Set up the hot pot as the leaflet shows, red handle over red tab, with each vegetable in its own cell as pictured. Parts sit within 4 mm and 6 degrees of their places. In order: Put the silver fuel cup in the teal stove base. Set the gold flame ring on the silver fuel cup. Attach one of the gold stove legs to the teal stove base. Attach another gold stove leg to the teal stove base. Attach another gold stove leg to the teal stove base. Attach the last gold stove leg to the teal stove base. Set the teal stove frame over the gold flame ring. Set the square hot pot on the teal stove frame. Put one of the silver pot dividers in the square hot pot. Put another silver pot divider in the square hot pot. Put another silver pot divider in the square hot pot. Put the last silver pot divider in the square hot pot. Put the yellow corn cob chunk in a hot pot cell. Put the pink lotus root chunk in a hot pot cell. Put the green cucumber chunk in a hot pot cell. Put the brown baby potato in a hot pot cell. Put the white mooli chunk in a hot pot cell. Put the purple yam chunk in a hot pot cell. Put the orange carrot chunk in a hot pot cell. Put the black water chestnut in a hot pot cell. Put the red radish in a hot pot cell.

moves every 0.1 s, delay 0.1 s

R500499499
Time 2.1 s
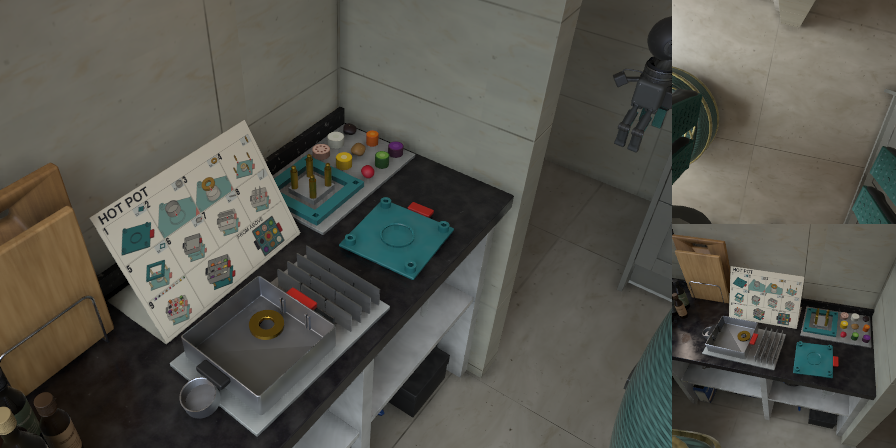C542 R666721568500600500567500574112e775701533

R499500499
R497500499500499500500
R495500498500498501500
R492500497499498501500
R488501495499497502500
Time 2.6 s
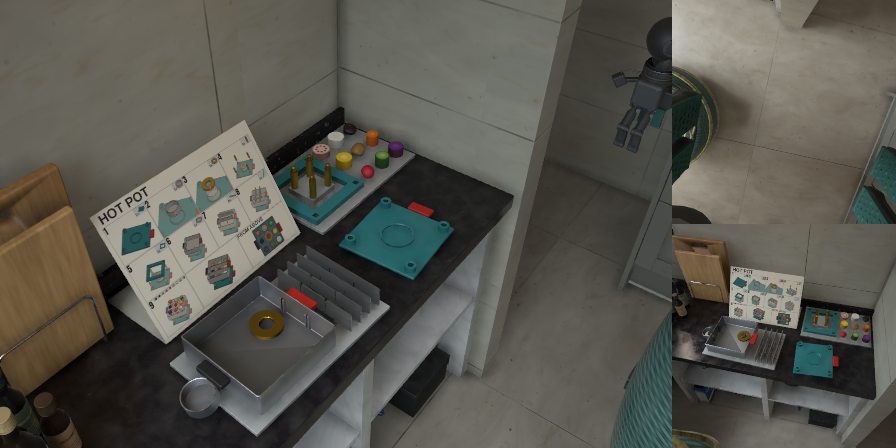C542 R665721568499600500566500575112e774701533

R484502494499495502500
R482501493499494503500
R479501492498493503500
R477501490498493503500
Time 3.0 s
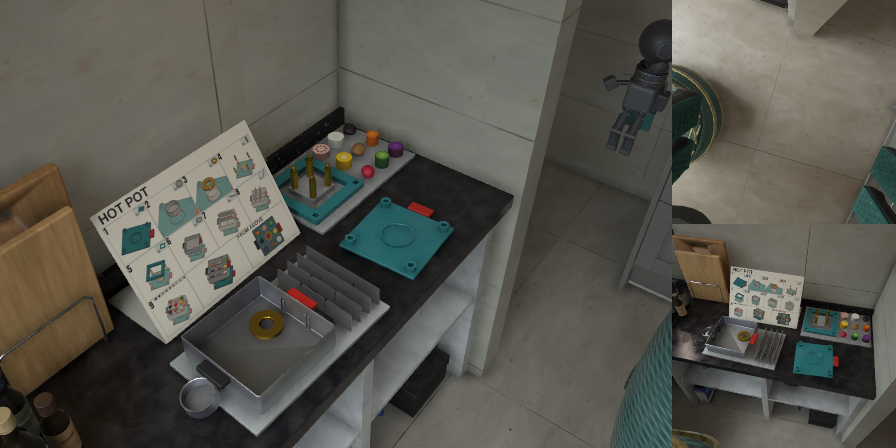C542 R659722566496600498561504579112e771703537

R473501488498492504500
R471499486498490504500
R469498485499489504500
R467497483499489505500
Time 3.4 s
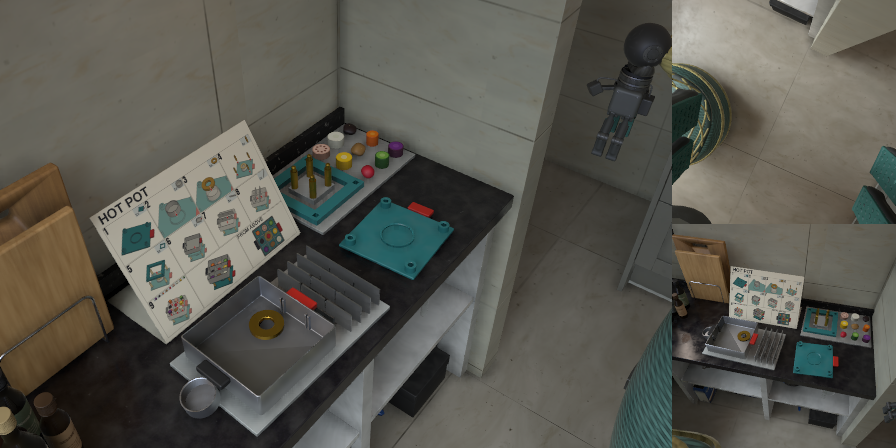C542 R645722560491599494547510587112e760708546

R466496480498488505500
R465495478498487504500
R465494476499487504500
R464493474500487504500
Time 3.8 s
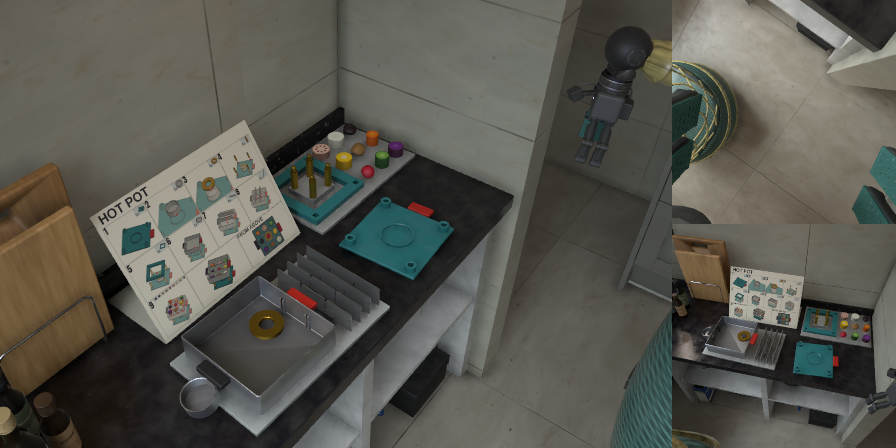C542 R632721553486599490532514594112e751710552

R465491472500486503500
R466490470500486503500
R467490468500486503500
R469490467500485502500
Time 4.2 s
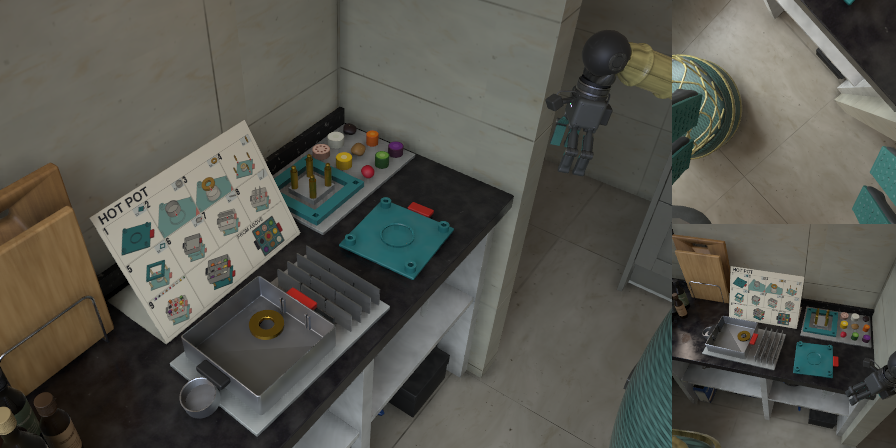C542 R616717540484598487511515598112e733712561

R471490467501485502500
R473490466501486501500
R476490465502487501500
R477490466502487501500
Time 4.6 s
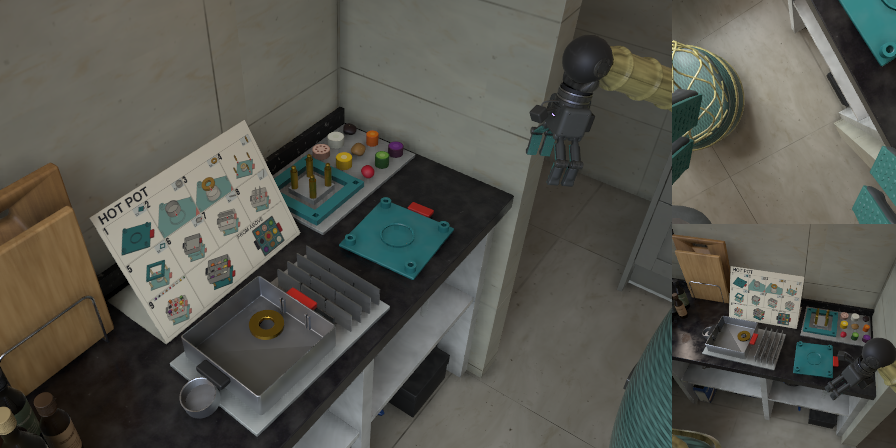C542 R603713526485598485488513598112e713711567

R480490466502487500500
R483492467503487499500e490434497
R485493468503488499500e517385483
R487492465504487499500e509389481
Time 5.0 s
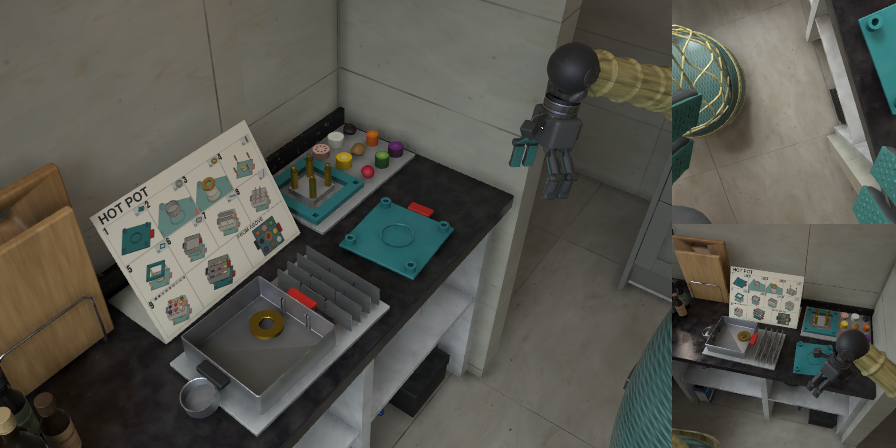C542 R595709512488598486470510595112e698703570

R485492461504486498500e496399481
R485492459505485498500e487410480
R488493460506486497500e481423481
R491494465506488497500e479438482
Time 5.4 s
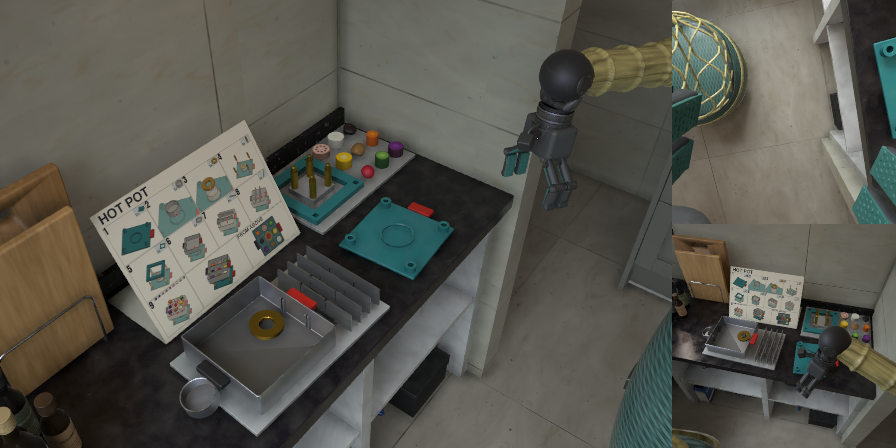C542 R590707502491599489458507590112e696678567

R493496473505491498500e481457486
R496498481503494498500e486474491
R498499486502495499500e489479491
R498500488502495499500e491481491
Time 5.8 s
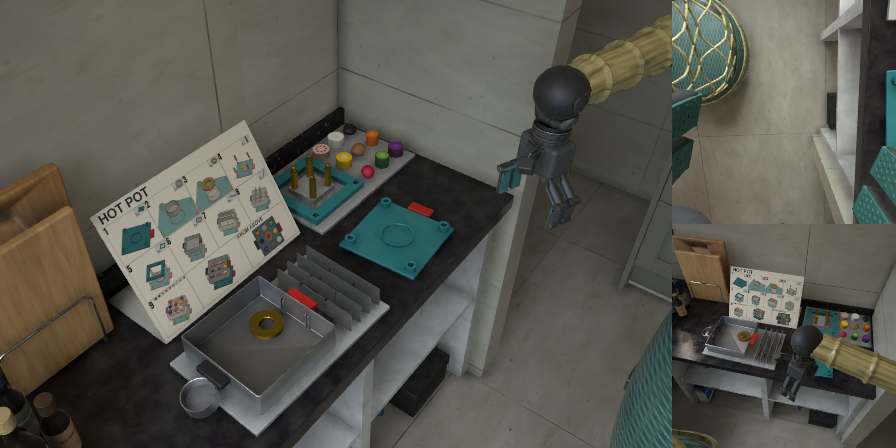C542 R587705489497600495445502584112e687658560

R498499488502496498500e492482492
R499499491502497498500e492486493
R500500493502498499500e494490495
R500500495501498500500e497492496
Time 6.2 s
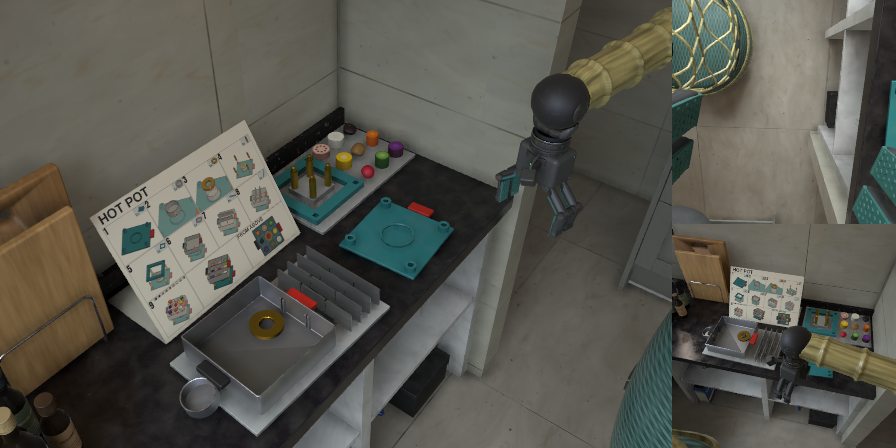C542 R586705484499600499440501580112e684650556

R499500496
hold
hold
R500499500
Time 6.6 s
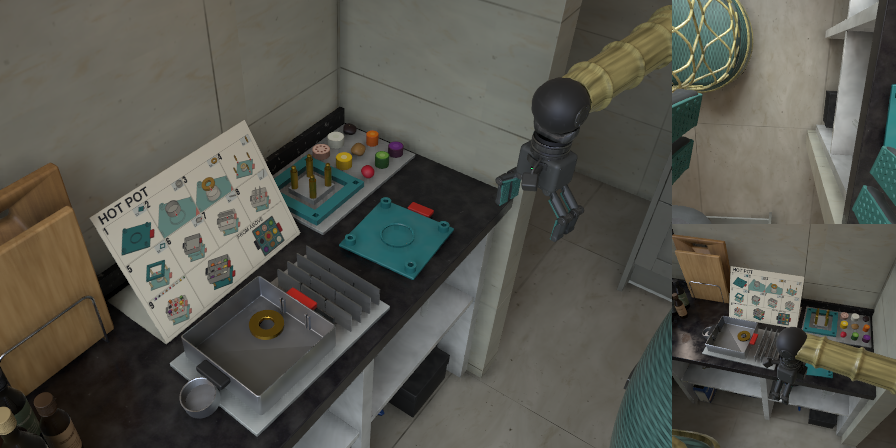C542 R586706483500600500438500579112e682648555

hold
hold
B500500502
B500500508
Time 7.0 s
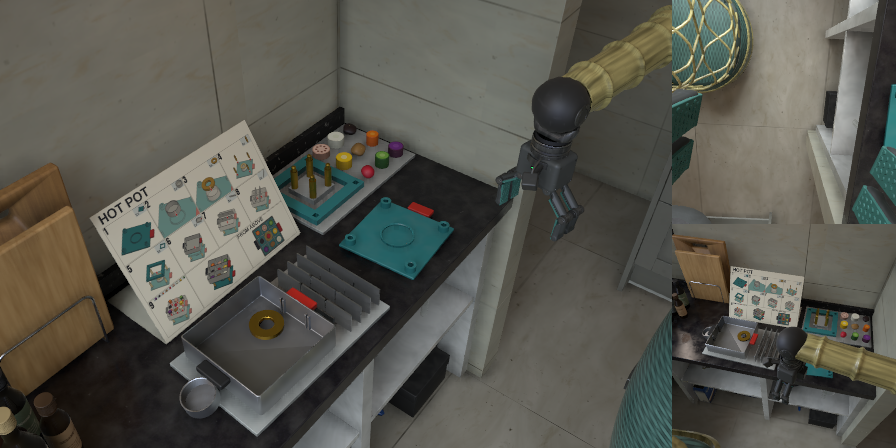C542 R586705483499600500438500579112e683648555

R500500499501500499500 B500500518
B500500529
R498500499500500500500 B500500540
B500500549
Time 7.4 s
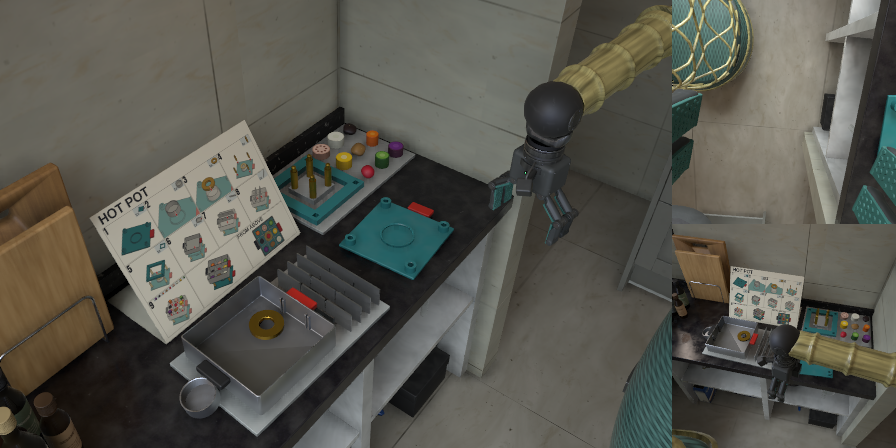C542 R582705479500600500434500575112e673647556

B500500557
R499500499 B500500564
R499500498 B500500570
B500500574
